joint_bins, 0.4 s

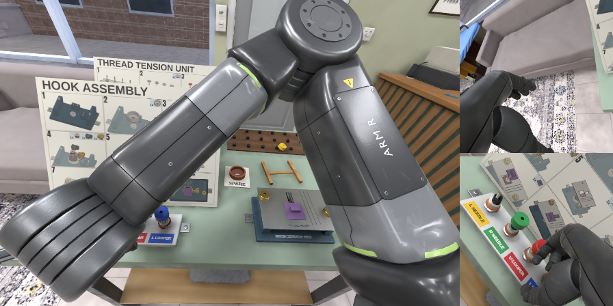R joints 134 8 -103 125 -98 83 -58, 368 25 68, 0 0 -100, 100 -10 0, 19, tips 15 21 124, 15 66 124, 6 43 74, -10 40 66, -21 39 60. L joints 132 68 -67 100 92 -109 32, 416 368 314, 0 0 -100, -100 0 0, 96, tips 15 12 123, 21 -106 124, 4 -106 125, -13 -107 122, -28 -104 102. Torso joints 184. Base. Head -29 32. Camera 150 -45 415, 65 -41 -64, -48 -88 8

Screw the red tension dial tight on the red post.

123 130 123 113 123 123 112 57 128 128 128 127 130 129 128 128 128 128 128 128 128 128 128 129 127 128 129 128 127 130 255 128 128 128 128 128 128 128 128 128 128 128 128 128 128 128 128 128 129 128 128 128
